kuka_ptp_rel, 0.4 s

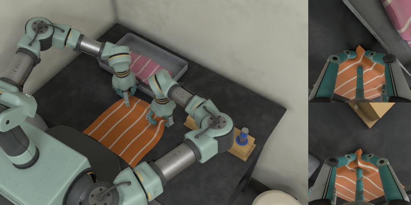R joints 90 28 -100 101 -121 95 36, 491 -107 16, 1 0 -100, -99 -15 -1, 31, tips 0 -20 147, 12 7 147, -32 18 147. L joints 100 20 -116 93 -104 80 25, 516 87 15, 0 0 -100, 93 -36 0, 37, tips 0 23 146, 16 -9 147, -33 -18 146. Torso joints 303. Base. Camera -114 -519 1153, 47 35 -81, 54 -84 -5

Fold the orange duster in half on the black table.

R: PTP_REL {A1 0.05, A2 -0.06, A3 0.02, A4 -0.26, A5 0.12, A6 0.06, A7 -0.24}
R: GRIP(17.8)
R: SET_thumb({thumb_x 0.0, thumb_y 5.9, thumb_z -1.6})
R: SET_index({index_x -6.8, index_y -3.9, index_z -4.4})
R: SET_middle({middle_x 7.4, middle_y -4.4, middle_z -2.7})
L: PTP_REL {A1 -0.07, A2 -0.05, A3 0.00, A4 -0.22, A5 0.06, A6 0.02, A7 -0.18}
L: GRIP(32.9)
L: SET_thumb({thumb_x 0.0, thumb_y 1.6, thumb_z 0.2})
L: SET_index({index_x -5.2, index_y 2.7, index_z -0.4})
